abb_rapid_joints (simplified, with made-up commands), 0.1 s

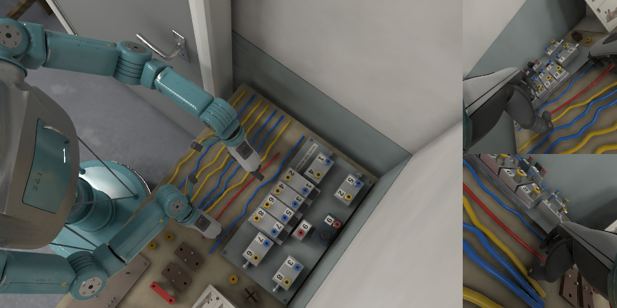R joints 39 5 -56 74 -7 -86 84, 519 -86 2, 0 0 -100, 84 -54 0, 14, tips 18 27 106, 17 68 108, 6 44 74. L joints 56 14 -45 69 44 -65 -3, 609 76 131, 0 0 -100, -80 60 0, 34, tips 15 -13 111, 16 -81 112, 6 -43 74. Torso joints 361. Base. Camera 609 -228 1406, -3 26 -97, 100 8 -1
T_ROB_R: MoveAbsJ [38.7,5.5,-55.6,74.1,-6.5,-86.0,83.6], v10, fine, tool0;
T_ROB_R: g_MoveTo 14.1;
T_ROB_R: Set_thumb [17.6,26.6,106.1];
T_ROB_R: Set_index [17.1,67.8,107.8];
T_ROB_R: Set_middle [6.5,43.6,73.9];
T_ROB_L: MoveAbsJ [56.2,13.9,-45.0,69.4,43.7,-64.7,-2.5], v10, fine, tool0;
T_ROB_L: g_MoveTo 34.5;
T_ROB_L: Set_thumb [15.0,-12.6,111.0];
T_ROB_L: Set_index [15.6,-80.8,111.5];
T_ROB_L: Set_middle [6.0,-43.3,74.1];
Set_torso [361.3];
Set_base [0.0,0.0,0.0];

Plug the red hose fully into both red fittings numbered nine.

T_ROB_R: MoveAbsJ [38.7,5.4,-55.5,73.3,-6.6,-85.3,83.7], v40, fine, tool0;
T_ROB_R: g_MoveTo 14.6;
T_ROB_R: Set_thumb [17.7,26.0,106.6];
T_ROB_R: Set_index [17.6,68.4,108.2];
T_ROB_R: Set_middle [6.5,43.9,74.5];
T_ROB_L: MoveAbsJ [56.2,13.8,-45.0,69.3,43.7,-64.7,-2.5], v10, fine, tool0;
T_ROB_L: g_MoveTo 34.8;
T_ROB_L: Set_thumb [15.6,-12.7,110.7];
T_ROB_L: Set_index [15.7,-81.0,111.6];
T_ROB_L: Set_middle [6.0,-43.3,74.2];
Set_base [-0.1,0.3,0.0];
